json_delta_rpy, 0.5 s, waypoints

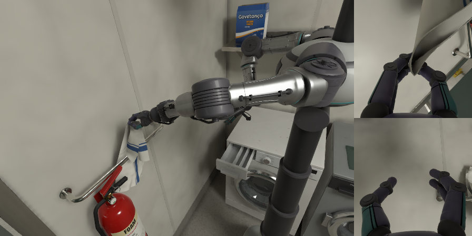R 321 -73 1256, 63 -3 -77, -10 99 -12, 43, tips 0 -27 96, 8 26 97, -8 27 97. L 542 328 1429, 89 24 -38, -44 64 -64, 0, tips 0 3 96, 8 0 97, -8 1 96. Camera 38 680 1803, 53 -65 -54, -82 -56 -13

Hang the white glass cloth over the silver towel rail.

{"right": {"position": {"x": -0.1, "y": -0.2, "z": 0.1}, "thumb": {"thumb_x": 0.0, "thumb_y": -0.8, "thumb_z": -0.1}, "index": {"index_x": 0.0, "index_y": -0.1, "index_z": 0.1}, "middle": {"middle_x": 0.0, "middle_y": -0.1, "middle_z": 0.1}}, "left": {"position": {"x": -105.0, "y": 3.4, "z": -116.5}, "rotation": {"roll": -29.0, "pitch": 1.2, "yaw": 13.2}, "thumb": {"thumb_x": 0.0, "thumb_y": -31.8, "thumb_z": -31.7}, "index": {"index_x": 0.0, "index_y": 26.9, "index_z": -22.4}, "middle": {"middle_x": 0.0, "middle_y": 24.3, "middle_z": -20.4}}}
